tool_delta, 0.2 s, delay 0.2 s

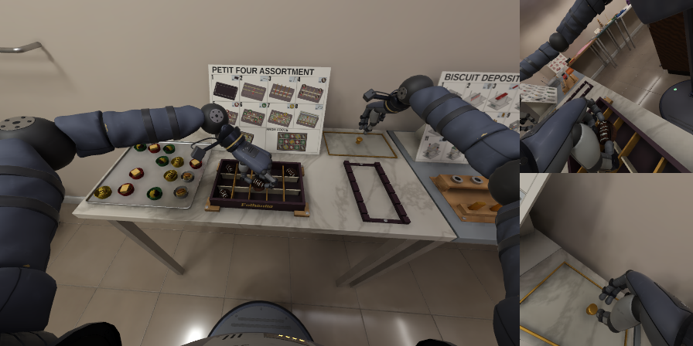R 404 409 596, 0 100 1, 7 -1 100, 14, tips 15 32 124, 24 62 125, 7 61 125, -10 40 66, -21 39 59. L -3 425 332, 11 99 -5, -90 12 41, 24, tips 17 -20 106, 16 -74 107, 6 -44 65, -10 -42 57, -22 -41 52. Base. Head 2 48. Camera 485, 0 74 67, 100 0 0

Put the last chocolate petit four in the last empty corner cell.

R500500500500500500499t500500500i501500500m500500500r500500500l500500500 L478411514503504532485t500497499i501504499m500500500r500500500l500500500
